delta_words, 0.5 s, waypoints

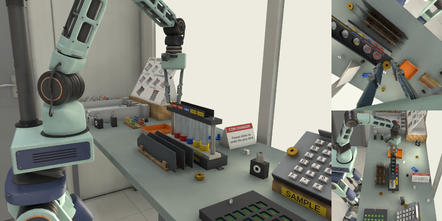R 32 180 1068, 0 100 0, -99 0 15, 29. Base. Camera 383, 0 21 98, 100 0 0

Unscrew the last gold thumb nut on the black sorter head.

R ccw 66 close 29 B500500500
